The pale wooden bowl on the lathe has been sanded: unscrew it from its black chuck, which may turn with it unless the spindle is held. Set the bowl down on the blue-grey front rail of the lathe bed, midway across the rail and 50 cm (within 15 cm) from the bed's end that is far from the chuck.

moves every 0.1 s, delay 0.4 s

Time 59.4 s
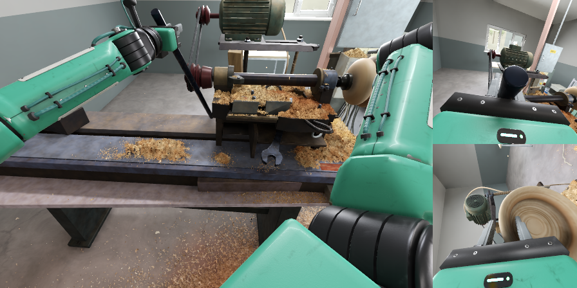C539 R645555448446531578523595478041e599529351 L470524416530492595595498469023e412543283

R496501472541499497500
R497502480529500498500
R498501492511500499500 L503506507
R497499499502499500500
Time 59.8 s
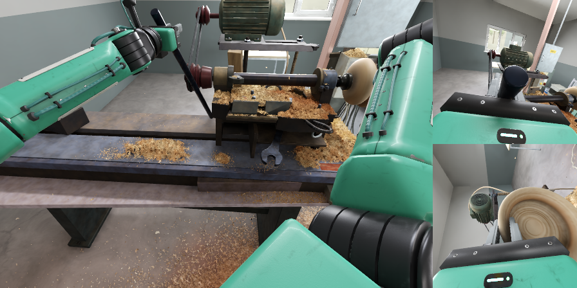C539 R645554444447514584524597499021e597524350 L470524416530492595595498470023e412543282

R497499500 L502506507
R497499501499499500525
R498497510486499501500
R500496522467499503500
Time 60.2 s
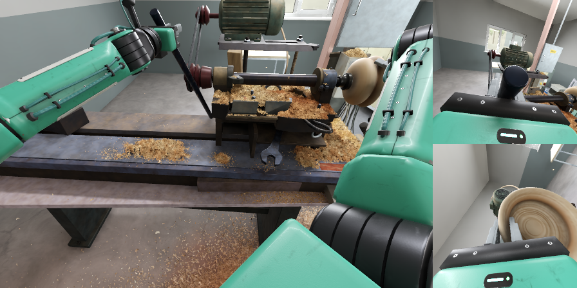C539 R644555435448481583528588538021e600524348 L470524416530492595595498470023e411543282

R500498527461499504500
R501502525463500503500
R501504521468500503490 L502507506
R501502512481501502467 L502509498
